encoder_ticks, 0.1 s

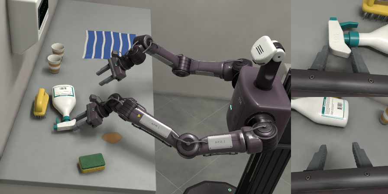R joints 71 22 -31 71 -74 -56 72, 747 -170 114, 74 5 -67, 31 -91 27, 51. L joints 73 5 -55 46 -25 -56 78, 833 63 28, 81 12 -57, 15 -99 1, 42. Torso joints 600. Camera 690 1361 1249, -8 -78 -62, -99 1 13
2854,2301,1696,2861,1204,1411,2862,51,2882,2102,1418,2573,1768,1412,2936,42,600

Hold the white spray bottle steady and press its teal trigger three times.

2882,2303,1694,2827,1156,1450,2801,51,2847,2127,1429,2674,1741,1357,2956,37,600
